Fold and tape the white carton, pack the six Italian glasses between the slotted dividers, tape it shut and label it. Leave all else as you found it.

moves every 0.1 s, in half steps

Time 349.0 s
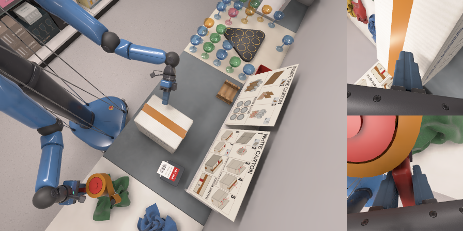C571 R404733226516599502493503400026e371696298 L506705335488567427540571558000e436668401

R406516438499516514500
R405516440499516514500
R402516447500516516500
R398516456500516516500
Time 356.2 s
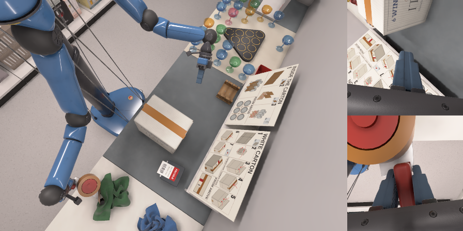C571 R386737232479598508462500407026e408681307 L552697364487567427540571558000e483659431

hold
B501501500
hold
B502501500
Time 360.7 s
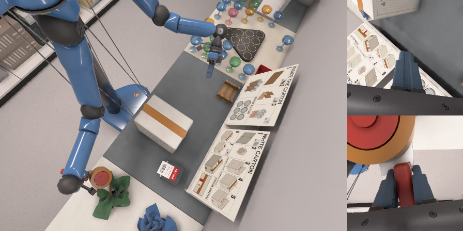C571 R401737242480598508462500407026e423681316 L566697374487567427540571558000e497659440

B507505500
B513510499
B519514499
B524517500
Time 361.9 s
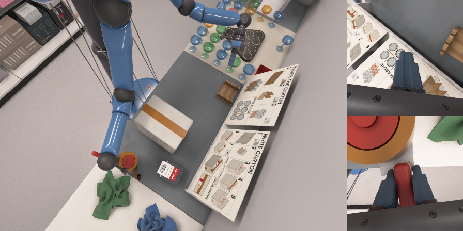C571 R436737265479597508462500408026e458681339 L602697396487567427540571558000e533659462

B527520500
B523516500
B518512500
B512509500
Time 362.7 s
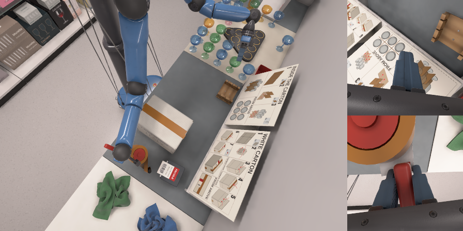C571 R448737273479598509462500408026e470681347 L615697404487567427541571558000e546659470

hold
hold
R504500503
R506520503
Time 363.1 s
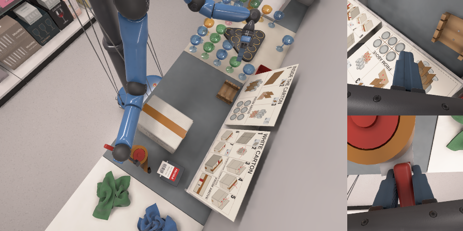C571 R448737272479597508462500408026e470681347 L615697404487567427540571558000e546659470

R510542501
R512552500498498496500
R512548500
R508526502499498498500
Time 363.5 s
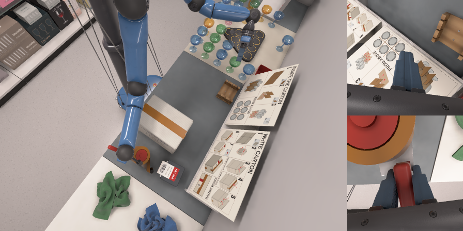C571 R450748272481598507462499407026e471681347 L614697404487567427541571558000e546659470

R503508505
hold
hold
hold
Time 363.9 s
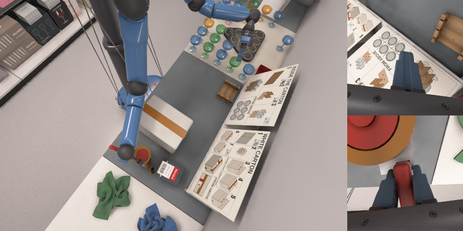C571 R451749273481598506463499407026e471682348 L615697404487567427541571558000e546659470

R507500501503498501500 L501498506500498500500 B500500497
R521500500503496501500 L503498519500496500500 B500500492
R530500500503494501500 L507500528500496500500 B499500488
R536500499503492501500 L509500534500494500500 B499500485
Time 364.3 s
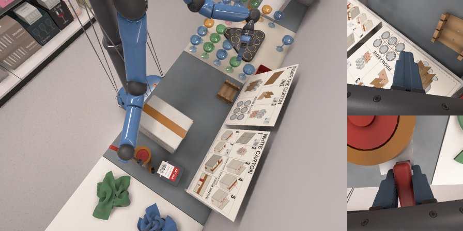C571 R451749273481598506463499407026e470682348 L614697404487567427541571558000e546660470

R540500498503492501500 L509500536500494500500 B499500483
R540498498503494501500 L508500535500494500500 B500500482
R534498500503494501500 L508500532500494500500 B500501484
R525498500 L506500524500494500500 B500501488
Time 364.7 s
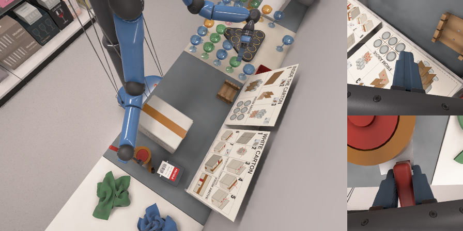C571 R451749273481598507463499407026e468682348 L615697404487567427541571558000e546663470

R514498501501498502500 L504500516 B499500493
R505498502
hold
hold
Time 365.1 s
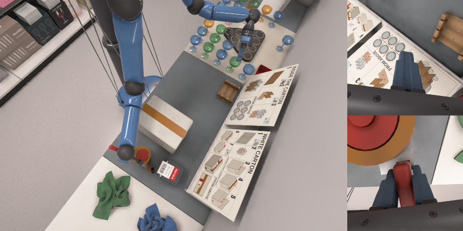C571 R451749273481598507463499407026e468682348 L614697404487567427541571558000e546663470

hold
hold
R504512500494500485500
R508530498488500470500 L497498499
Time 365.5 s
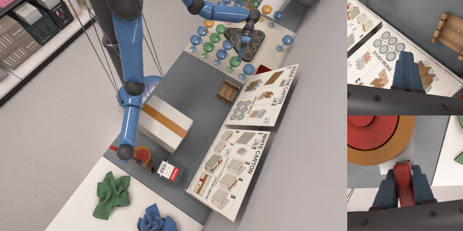C571 R451751273485599505463499407026e467682349 L615697404487567427541571558000e546663470

R509534495485500465500
R507532496485500465500
R507532496485498465500
R509534495485498465500
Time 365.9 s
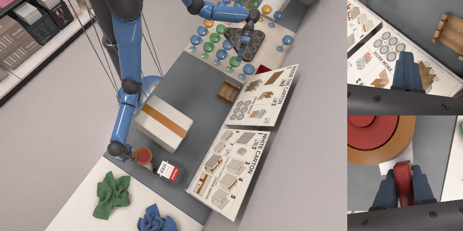C571 R453759272510599495463499407027e463683351 L614696403487567427541571558000e545663470

R507536496486500467500
R506538499488500470500
R504538500492500482500
R502536499497500495524
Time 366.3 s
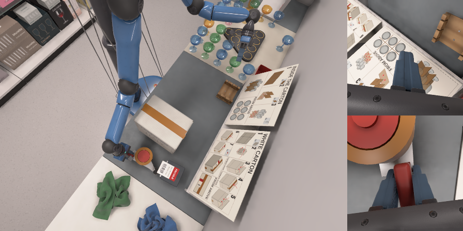C571 R454768271530595487463499407027e460682349 L614697403487567427541571558000e545663470

R500522500
hold
hold
hold
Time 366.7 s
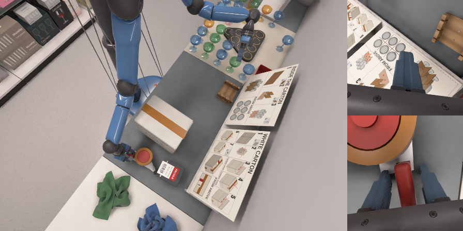C571 R454771271530595487463499407051e459681348 L614697404487567427541571558000e545663470

hold
hold
hold
R498466501
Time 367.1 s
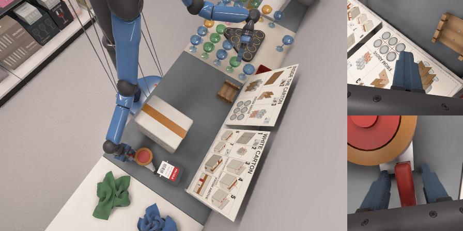C571 R454770271530595487463499407050e459681348 L614696403487567427541571558000e545663470

R500432500
R501420502
R501426502
R499456503
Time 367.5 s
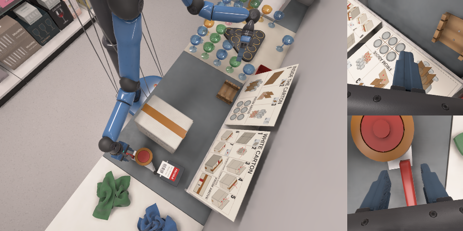C571 R454754271529595487463498407050e461684354 L614697404487567427541571558000e545663470

R500486500
R500500500
hold
hold
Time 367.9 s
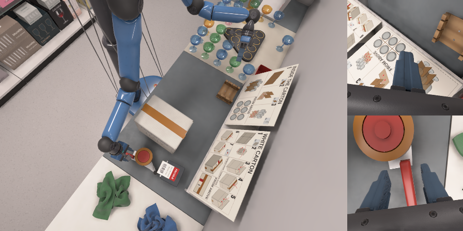C571 R454754271530595487463499407050e461684354 L614696403487567427541571558000e545663470

hold
B499499499
B495496496
B489492492
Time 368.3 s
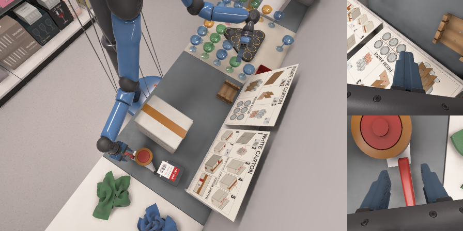C571 R452753271529595487462499407050e460684353 L613697402486567427541571557000e545663469

B483487488
B478483484
B474480481
B470477478
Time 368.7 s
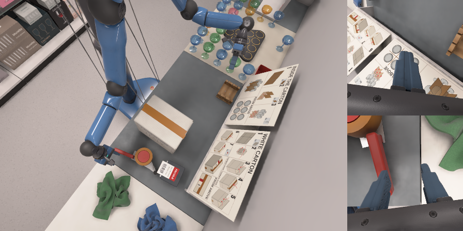C571 R431754265529595485458499409050e445684348 L599697387483567428544571555000e536663459

B467474475
B464473473
B462472472
B461471471
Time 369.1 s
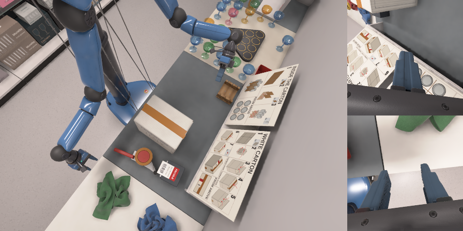C571 R399754258527595483450499413050e421684340 L576697366477567430548571551000e520663443

B462471471
B463472472
B465473474
B467475476
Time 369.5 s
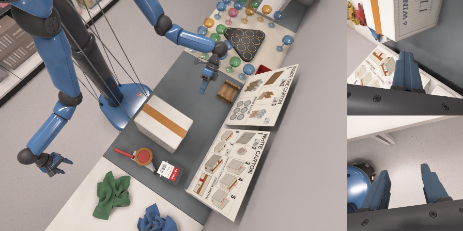C571 R366754254526595481443499418050e394684333 L551696346471567432553571547000e502663428

B470478478
B475481481
B480484484
B484488488
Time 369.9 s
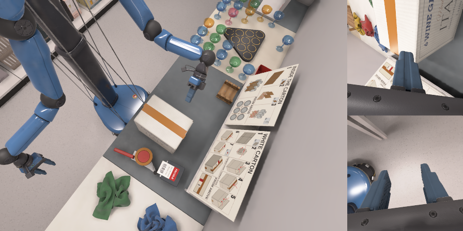C571 R344754253525595479439499421050e375684331 L534696335467567434555570544000e488663419

B489492492
hold
hold
hold
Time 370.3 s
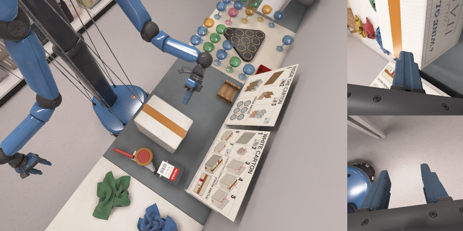C571 R340754253525595479438499422050e371684330 L531696333467567434556571544000e485663417

hold
hold
hold
R498502496495488507500
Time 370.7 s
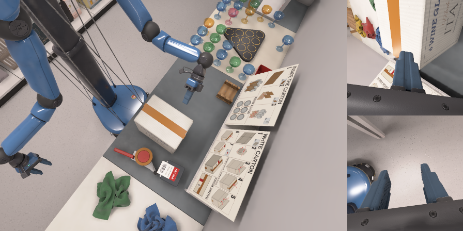C571 R340754253524595479439498421050e371684330 L532696333467567434556571544000e485663417

R504500495488476516500
R509498495486470519500
R508498493486470519503
R509500495486472519500
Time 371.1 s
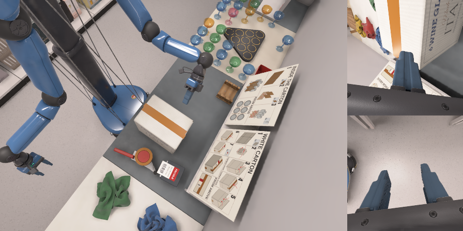C571 R342754252516595473459482411050e374685334 L532697333467567434556571544000e485663417

R508498493486472519507
R510498492487470518500
R511496491487470518512
R516496491485470518500
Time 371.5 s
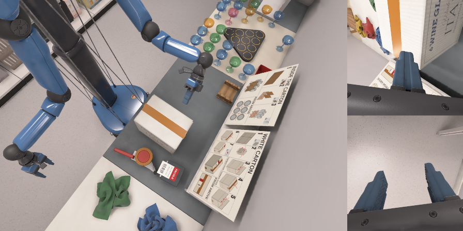C571 R344753250509594466484468407062e378687338 L532696333467567434556571544000e485663417

R518496490485470518500
R520494491487470518500
R522494490487472518500
R522494490487472518500
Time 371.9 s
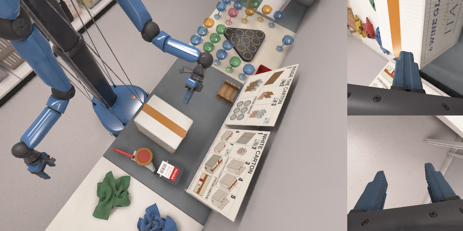C571 R349752248504591458510458410062e381688343 L532697333467567434556571544000e485663417

R524492489487470518500
R526492490486470517500
R531492490486470517500
R534492491487470518500
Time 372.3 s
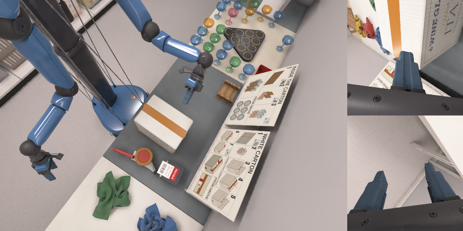C571 R355750246503587450537453420062e384688347 L532696333467567434556571544000e485663417

R533490489487470518500
R534490491486470517500
R536490491486470517500
R538490490485470518500
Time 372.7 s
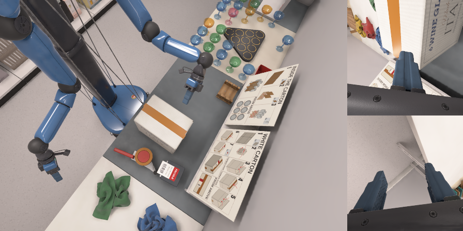C571 R363748243504581442561452437062e386688352 L532697333467567434556571544000e485663417

R541490491485470518500
R544490492487470518500
R544490492487470518500
R544490492486470517500
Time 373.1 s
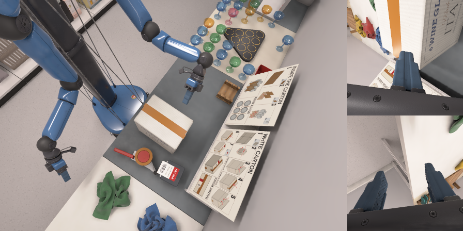C571 R373746241507576435580456458062e388688356 L532697333467567434556571544000e485663417

R547490495486470517500
R547490495486470517500
R547490495486470517500
R550492495487472518500
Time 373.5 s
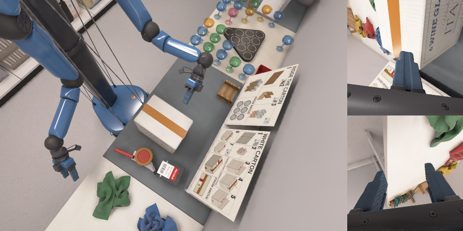C571 R384744240513570430592465482062e388688359 L532696333467567434556571544000e485663417

R551492497487472518500
R551492497486470517500
R552492499486470517500
R552494499486470517500
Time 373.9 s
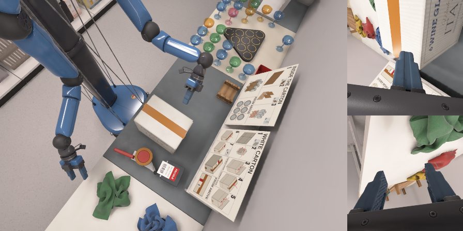C571 R395743240519565426597478506062e388688361 L532697333467567434556571544000e485663417

R549494498486472517500
R530496500492482511500
R510498501
hold
hold
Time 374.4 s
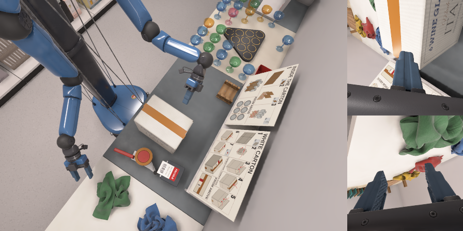C571 R401742240523563426597485518062e387688361 L532697333467567434556571544000e485663417

R522498502495488507500
R546496500488474516500
R554496502485470518500
R554496502486472519500
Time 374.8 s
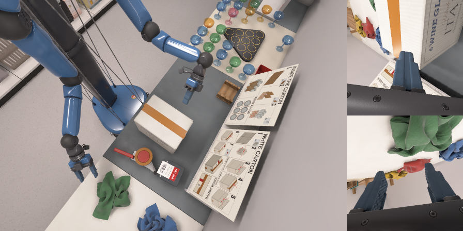C571 R409741240529560425594496533062e387688362 L532696333467567434556571544000e485663417

R554496502487472518500
R554496502487470518500
R552496503486470519500
R553498505485470518500
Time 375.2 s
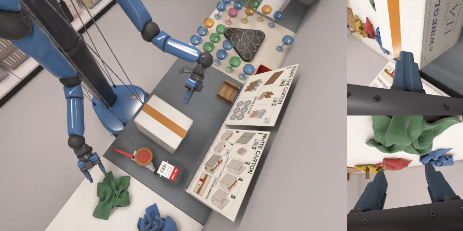C571 R420741240537557426584514553062e386688360 L532697333467567434556571544000e485663417

R553498505485470518500
R553498505486472519500
R554498507486472519500
R554500507486472517500
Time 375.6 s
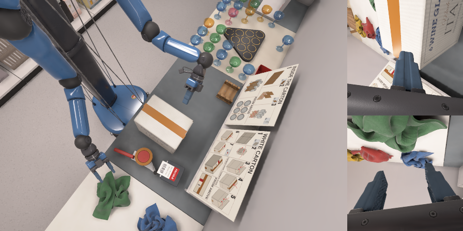C571 R433741242545554429567532567062e386688358 L532696333467567434556571544000e485663417

R552498508485472518500
R552498508485470518500
R553500510485470518500
R553498510485472518500
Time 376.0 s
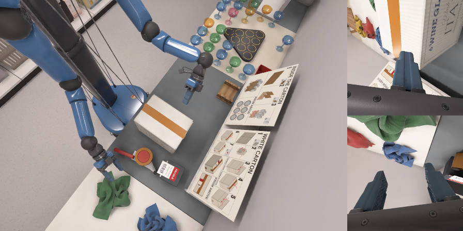C571 R444741243553553433545549575062e387688355 L532696333467567434556571544000e485663417

R551498510485472518500
R551498510485472518500
R551498510483472519500
R551498510482470517500
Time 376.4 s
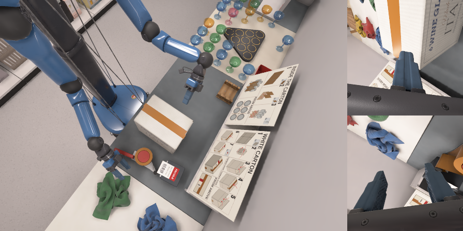C571 R456740246559553439521563575062e388688351 L532697333467567434556571544000e485663417

R551498513484470516500
R551498513484472516500
R551498513482472517500
R552498515481472515500
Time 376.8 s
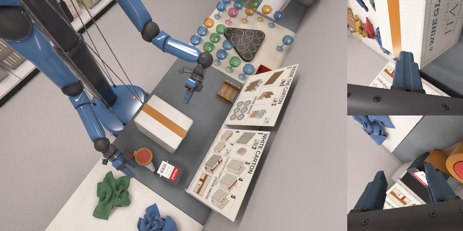C571 R467740248565553445496574567062e391688348 L532697333467567434556571544000e485663417

R550496516481472515500
R548496517481472515500
R548494517483470514500
R548494517482470512500
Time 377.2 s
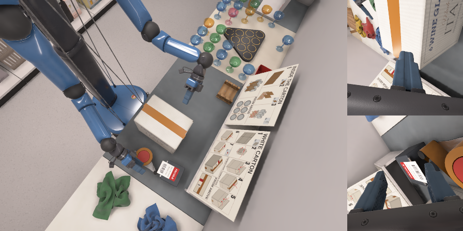C571 R479739252570553453474581552062e394688344 L532697333467567434556571544000e485663417

R548496517480472513500
R548496517480472513500
R549496519480472513500
R544494517482474512500
